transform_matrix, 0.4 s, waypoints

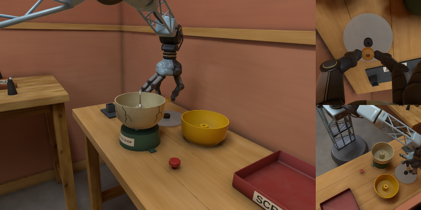R 929 78 115, -1 0 -100, -88 47 1, 25, tips 0 -27 175, 30 126 156, 0 22 179, -30 126 156. Camera 225 -577 420, 66 67 -34, 72 -69 3
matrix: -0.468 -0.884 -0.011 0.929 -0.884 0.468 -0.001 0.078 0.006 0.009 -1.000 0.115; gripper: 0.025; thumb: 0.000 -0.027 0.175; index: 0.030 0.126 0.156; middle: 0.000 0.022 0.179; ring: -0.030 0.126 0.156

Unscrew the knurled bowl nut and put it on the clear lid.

matrix: -0.467 -0.884 -0.005 0.929 -0.884 0.467 -0.001 0.077 0.003 0.004 -1.000 0.078; gripper: 0.010; thumb: 0.000 -0.015 0.172; middle: 0.000 0.003 0.172
